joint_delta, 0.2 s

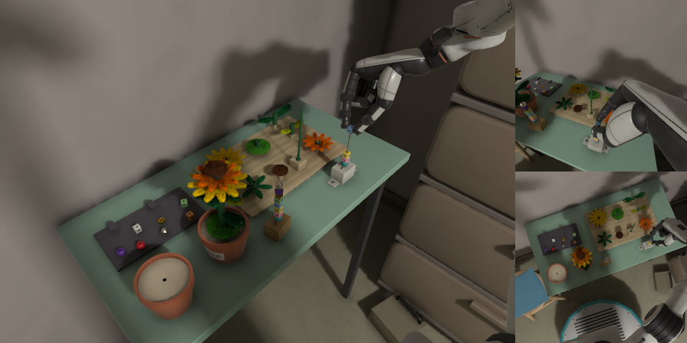R joints 59 44 76 -106 -86 132, 519 -407 920, -2 50 -87, 100 5 0, 1, tips 22 50 177, 23 81 178, 9 62 94, -14 59 84, -31 58 76. Torso joints 497. Base. Camera 156 181 1368, 57 -48 -67, -65 -76 -2

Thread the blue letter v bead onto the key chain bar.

R500501501500503497499t500504499i500495499m500500500r500500500l501500500 B500500500
